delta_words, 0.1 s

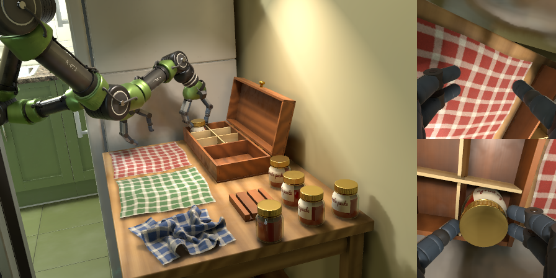R -72 438 1474, 0 100 -1, -85 0 -52, 51, tips 0 -38 145, 12 31 147, -12 31 147. L -271 456 1415, 34 91 23, 75 -41 52, 59, tips 0 39 145, 12 -37 147, -12 -37 147. Base. Camera 522, -2 33 94, 100 7 0

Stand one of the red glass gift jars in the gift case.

R up 1 tipaway 0 open 4t500499500i500503500m500503500 L right 0 open 1t500500500i500500500m500500500 B500500500
